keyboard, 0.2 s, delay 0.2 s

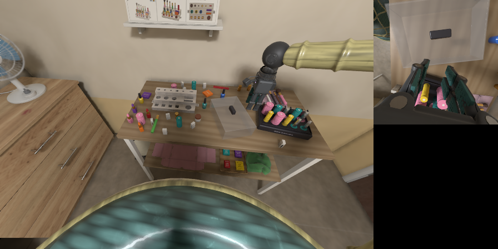R 324 447 505, 1 100 1, 23 -1 97, 40. Camera 581, 0 77 64, 100 0 0

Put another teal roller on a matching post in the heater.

> a47 s4 q1
